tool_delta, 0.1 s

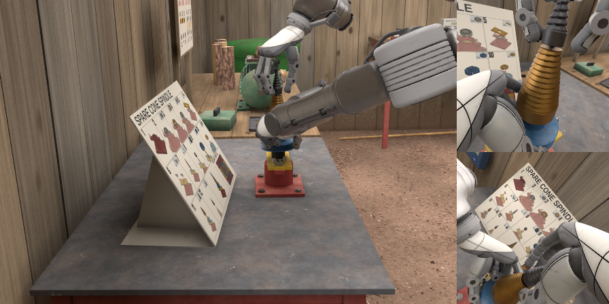R 115 219 1251, 0 100 2, -93 1 -38, 32, tips 15 27 134, 26 74 135, 7 75 135, -11 43 70. L 120 351 1247, 25 69 68, 91 7 -40, 42, tips 13 -14 133, 26 -96 135, 7 -49 67, -11 -47 60. Base. Camera 474, -1 29 96, 100 3 0

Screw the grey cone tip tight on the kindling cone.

R499500500499502450499t500500500i500500500m500499500r500500501 L500500500500500500485t492451484i496558482m500500500r500500500
